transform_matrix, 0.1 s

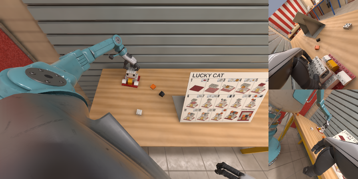R 342 -231 80, 3 17 -98, 17 97 18, 60, tips 15 10 125, 21 84 126, 4 85 125. L 507 466 95, 1 1 -100, -52 85 1, 30, tips 15 -16 107, 16 -78 108, 7 -45 63. Base. Head 45 52. Camera 124 51 586, 44 44 -79, 71 -71 0
right matrix: -0.985 0.170 0.033 0.342 0.173 0.970 0.172 -0.231 -0.003 0.175 -0.985 0.080; gripper: 0.060; thumb: 0.015 0.010 0.125; index: 0.021 0.084 0.126; middle: 0.004 0.085 0.125
left matrix: -0.853 -0.522 0.008 0.507 -0.522 0.853 0.013 0.466 -0.014 0.007 -1.000 0.095; gripper: 0.030; thumb: 0.015 -0.016 0.107; index: 0.016 -0.078 0.108; middle: 0.007 -0.045 0.063
base: 0.000 0.000 0.000
head: 0.786 0.908

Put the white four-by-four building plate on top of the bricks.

right matrix: -0.985 0.170 0.032 0.343 0.173 0.970 0.170 -0.230 -0.002 0.173 -0.985 0.080; thumb: 0.015 0.009 0.125
left matrix: -0.854 -0.520 -0.010 0.502 -0.520 0.854 0.030 0.466 -0.007 0.031 -1.000 0.079; gripper: 0.015; thumb: 0.016 -0.024 0.107; index: 0.017 -0.071 0.107; middle: 0.007 -0.044 0.063
